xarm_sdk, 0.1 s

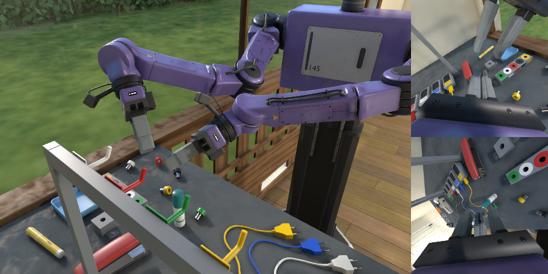R 672 -285 189, 34 54 -77, -50 -59 -63, 36. L 659 -230 156, 76 -52 -38, -64 -60 -48, 6. Camera 1092 118 548, -74 -44 -51, -51 86 -1
right.set_servo_cartesian([672.2, -284.6, 189.2, -140.4, 4.3, -36.8])
right.set_gripper_position(328)
left.set_servo_cartesian([659.2, -229.6, 155.7, -128.4, -52.4, -92.1])
left.set_gripper_position(50)

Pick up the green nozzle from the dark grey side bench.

right.set_servo_cartesian([671.9, -286.2, 189.1, -140.4, 3.6, -36.3])
left.set_servo_cartesian([657.5, -228.1, 156.9, -128.8, -52.8, -91.3])
left.set_gripper_position(114)
